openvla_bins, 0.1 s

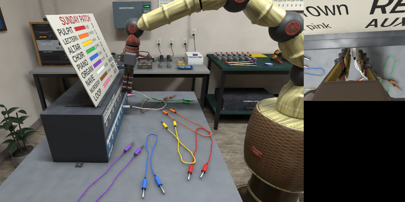R -119 -65 949, -16 89 43, 4 -43 90, 22. Base. Camera 494, -1 -91 -42

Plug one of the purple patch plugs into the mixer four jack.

128 128 128 128 128 128 53 128 128 128
